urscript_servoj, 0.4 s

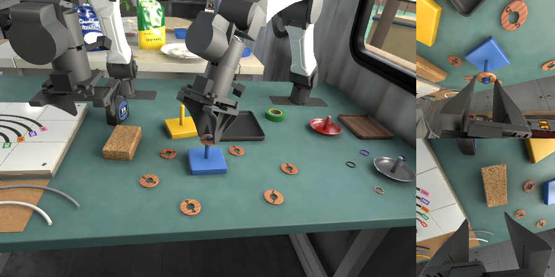R joints 0 25 74 81 87 2, 399 -292 118, -1 5 -100, 4 100 5, 75. L joints 45 38 66 51 91 1, 420 -49 77, 33 -29 -90, 69 73 2, 39. Camera 904 -108 391, -83 10 -55, 7 100 7
servoj([-0.0051, 0.4417, 1.2993, 1.4089, 1.5204, 0.0331]) # right
rq_move(0) # right
servoj([0.7786, 0.6593, 1.1446, 0.8837, 1.5959, 0.0099]) # left
rq_move(123) # left

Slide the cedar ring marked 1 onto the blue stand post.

servoj([0.7787, 0.6594, 1.2011, 0.8100, 1.5959, 0.0089]) # left
rq_move(157) # left
